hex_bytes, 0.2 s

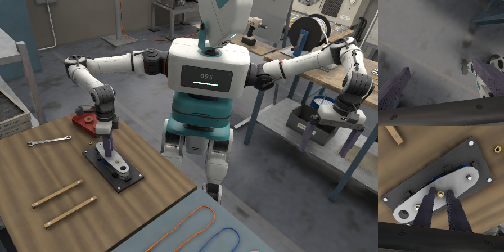R -242 774 805, 0 100 0, -5 0 100, 23. L 517 604 703, 0 100 0, -99 0 11, 128. Base. Camera 845, 6 61 79, 100 -9 0

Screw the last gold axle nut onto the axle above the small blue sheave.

8018027557FF800690D1F800800800800800800000800800800
